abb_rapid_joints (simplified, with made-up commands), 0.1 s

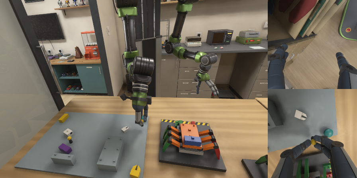R joints 17 -3 117 -17 -80 -154, 453 -365 911, -4 3 -100, -71 70 5, 5, tips 0 -11 145, 12 12 146, -12 11 146. L joints 0 -25 117 0 -107 0, 330 221 798, 42 0 -91, -91 0 -42, 126, tips 0 75 145, 12 -74 147, -12 -74 147. Torso joints 672. Base. Camera 841 -559 1312, -80 35 -48, 44 89 -8
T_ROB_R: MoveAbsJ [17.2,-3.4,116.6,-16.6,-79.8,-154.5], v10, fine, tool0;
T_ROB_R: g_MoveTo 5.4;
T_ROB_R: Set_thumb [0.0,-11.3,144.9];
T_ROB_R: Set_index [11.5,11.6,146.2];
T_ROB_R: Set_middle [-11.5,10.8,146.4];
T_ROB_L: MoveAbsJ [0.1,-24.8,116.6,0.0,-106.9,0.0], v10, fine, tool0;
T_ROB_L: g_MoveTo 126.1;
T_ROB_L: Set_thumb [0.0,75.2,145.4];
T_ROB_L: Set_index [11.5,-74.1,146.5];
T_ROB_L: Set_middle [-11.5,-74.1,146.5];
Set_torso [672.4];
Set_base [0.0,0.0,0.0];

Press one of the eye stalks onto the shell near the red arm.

T_ROB_R: MoveAbsJ [17.2,-3.3,116.6,-16.5,-79.9,-154.6], v10, fine, tool0;
T_ROB_R: g_MoveTo 0.0;
T_ROB_R: Set_thumb [0.0,-3.4,141.7];
T_ROB_R: Set_index [11.5,5.2,144.0];
T_ROB_R: Set_middle [-11.5,4.4,144.1];
